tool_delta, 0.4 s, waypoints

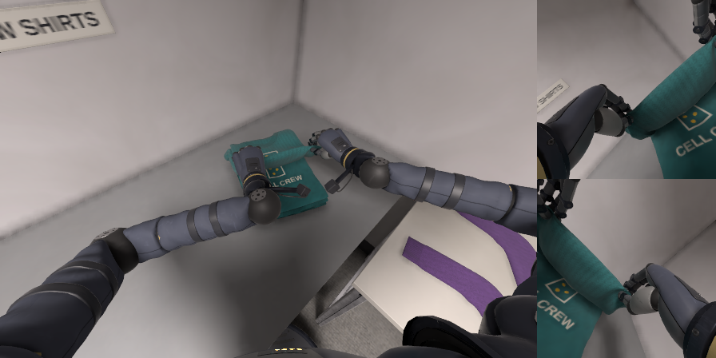R 149 422 501, -20 74 65, -48 -65 59, 0, tips 23 47 121, 20 62 127, 5 56 125, -13 50 121, -28 52 109. L -52 420 432, -23 74 63, 11 66 -74, 0, tips 16 -43 122, 21 -58 127, 2 -56 126, -13 -49 122, -27 -49 110. Base. Head -9 49. Camera 612, 0 75 66, 100 0 0

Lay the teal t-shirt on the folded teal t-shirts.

R523419504499499500500t498527483i500473488m500490494r500500500l500500500 L511585505501499500500t505467481i498527488m502514493r500501499l500500500 B500500500
